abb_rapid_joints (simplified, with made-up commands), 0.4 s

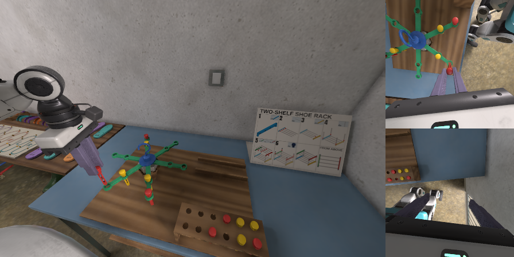R joints 125 73 -88 121 -61 114 -125, 310 -320 320, 0 0 -100, 0 -100 0, 128. L joints 96 104 -73 129 103 -108 -33, 256 435 224, 0 1 -100, -87 -50 0, 20. Torso joints 360. Base. Camera 149 39 549, 75 37 -55, 44 -90 0
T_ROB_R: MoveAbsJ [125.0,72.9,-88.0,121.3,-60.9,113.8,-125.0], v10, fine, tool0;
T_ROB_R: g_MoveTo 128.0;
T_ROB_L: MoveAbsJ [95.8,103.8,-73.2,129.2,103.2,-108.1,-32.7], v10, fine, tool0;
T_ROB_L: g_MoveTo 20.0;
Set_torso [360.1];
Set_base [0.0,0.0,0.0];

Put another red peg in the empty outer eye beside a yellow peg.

T_ROB_L: MoveAbsJ [94.3,104.9,-75.0,129.9,101.4,-105.4,-33.7], v40, fine, tool0;
T_ROB_L: g_MoveTo 0.0;
